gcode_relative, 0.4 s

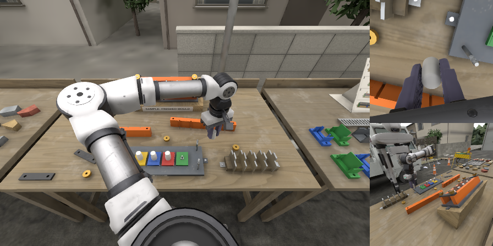R 642 -117 117, 0 0 -100, -42 91 0, 23. Base. Head 0 45. Camera 251 0 573, 71 0 -71, 0 -100 0

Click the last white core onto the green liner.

G91 G1 X-36.4 Y82.9 Z2.8 A-0.1 B-0.3 C0.0 S0.3
